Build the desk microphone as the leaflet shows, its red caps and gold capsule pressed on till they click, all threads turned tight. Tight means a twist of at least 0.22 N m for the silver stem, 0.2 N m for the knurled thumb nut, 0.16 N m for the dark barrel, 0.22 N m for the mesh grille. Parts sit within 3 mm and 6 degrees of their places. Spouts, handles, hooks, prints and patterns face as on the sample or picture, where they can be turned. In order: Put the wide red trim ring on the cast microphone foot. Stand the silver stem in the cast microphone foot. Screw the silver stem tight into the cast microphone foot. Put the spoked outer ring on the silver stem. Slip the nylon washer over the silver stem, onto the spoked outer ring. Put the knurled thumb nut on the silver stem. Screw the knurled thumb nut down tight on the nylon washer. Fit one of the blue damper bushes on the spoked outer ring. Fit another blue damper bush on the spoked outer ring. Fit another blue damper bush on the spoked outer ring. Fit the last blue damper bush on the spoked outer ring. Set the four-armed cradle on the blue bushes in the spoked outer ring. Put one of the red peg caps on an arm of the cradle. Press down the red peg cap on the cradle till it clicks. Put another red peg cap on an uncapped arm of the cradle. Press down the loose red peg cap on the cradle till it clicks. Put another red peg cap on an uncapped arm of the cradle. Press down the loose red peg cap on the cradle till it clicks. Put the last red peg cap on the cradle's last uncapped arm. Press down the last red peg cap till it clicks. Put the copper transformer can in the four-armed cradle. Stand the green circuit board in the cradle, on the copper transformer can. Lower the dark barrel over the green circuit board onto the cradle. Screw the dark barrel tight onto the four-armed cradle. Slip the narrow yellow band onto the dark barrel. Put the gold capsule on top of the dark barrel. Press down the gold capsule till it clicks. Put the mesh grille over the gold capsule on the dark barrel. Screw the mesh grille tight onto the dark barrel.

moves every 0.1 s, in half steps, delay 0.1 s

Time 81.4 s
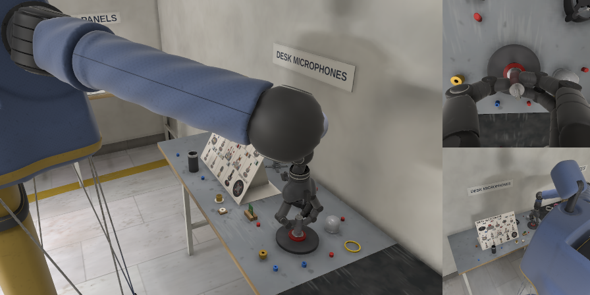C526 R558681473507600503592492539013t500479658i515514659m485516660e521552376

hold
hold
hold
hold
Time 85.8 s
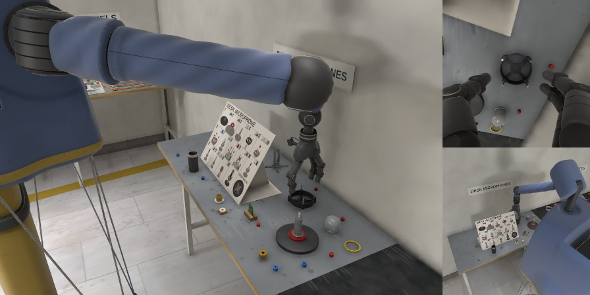C526 R573676526501600500580500560102t500437677i515561678m485561678e540552431

hold
hold
R496504500
R496514500
R496528500
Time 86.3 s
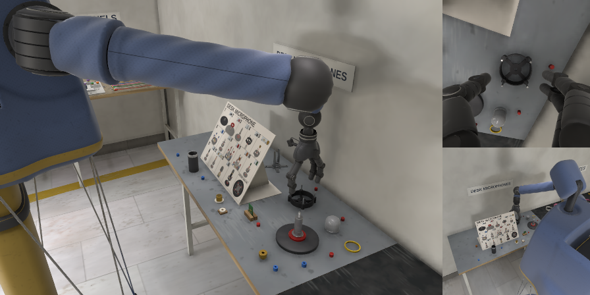C526 R573677526501600500580499560102t500437677i515561678m485561678e539553431

R496536500
R496542500
R498544499
R498538499
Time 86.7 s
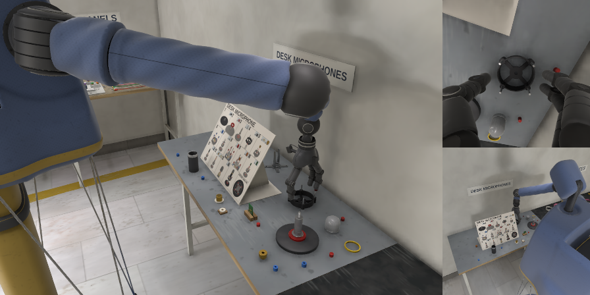C526 R572685526501600500580500560102t500437677i515561678m485561678e539557433

R498526499
R496514500
R496506500
R497500501e502496507
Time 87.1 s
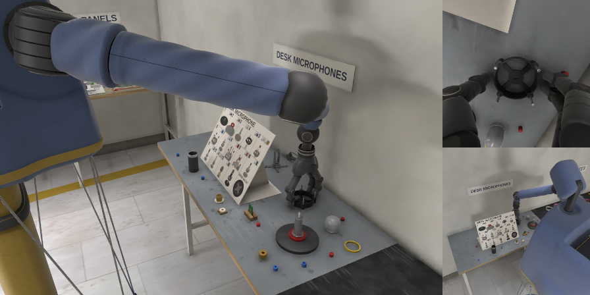C526 R573692526501600500580500560102t500437677i515561678m485561678e538561434

Re502496507
hold
Rt500505500i500495500m500496500
Ri500494500m500495500
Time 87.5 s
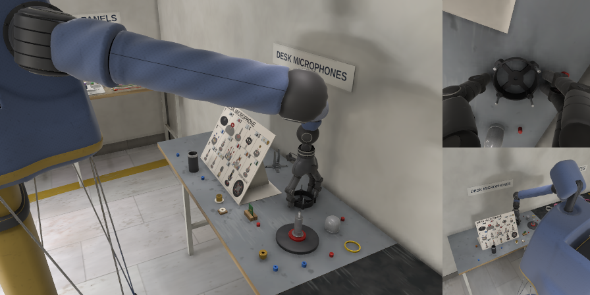C526 R573692526501600500580499560102t500437677i515561678m485561678e539560434

Rm500495500
Rt500502500i500494500m500495500
Ri500495500m500495500
Rt500502500i500495500m500495500
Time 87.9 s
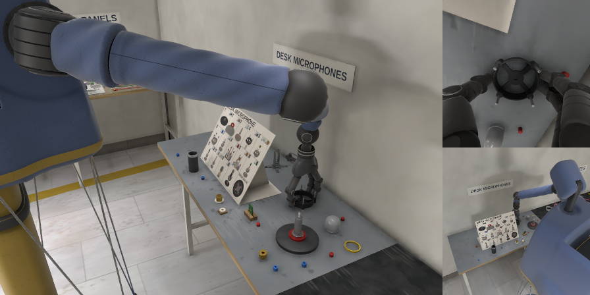C526 R573692526501600500580499560091t500442677i515555678m485556678e538560434

Rt500503500i500495500m500495500
Rt500504500i500495500m500495500
Rt500499500i500500501m500495500
Rt500503500i500498500m500498500
Rt500510500i500493500m500494500
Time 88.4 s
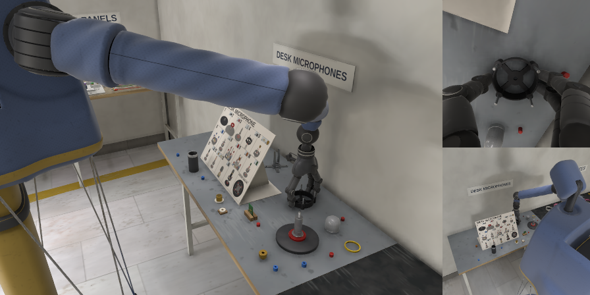C526 R573692526501600500580499560086t500442677i515551678m485550678e538560434

Rt500517499i500488499m500490499
Ri500488499m500489499
Rt500517499i500487499m500487499
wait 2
R497488501
R497478501
R496462499
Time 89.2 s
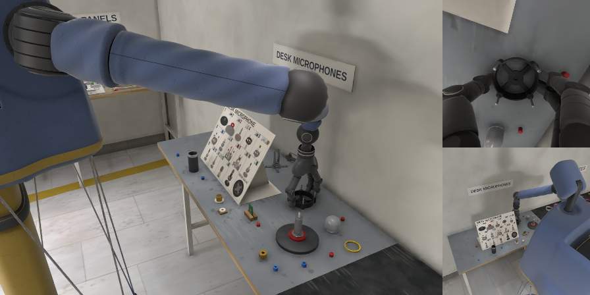C526 R573692526501600500580499560082t500445677i515550678m485550678e539560434

R495450496
R496432488
R492420476500498500500
R486418456e500458453
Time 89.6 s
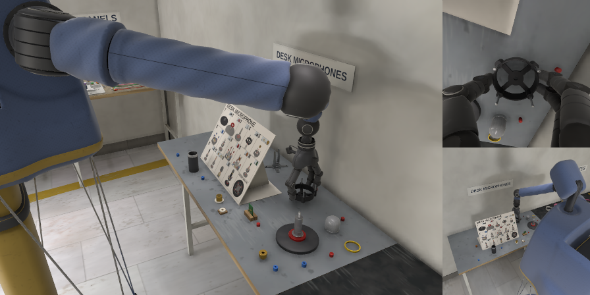C526 R572682525501600500580499560082t500445677i515550678m485550678e539555430

R480428439
R477444425
R474458416499498502500
R471466410
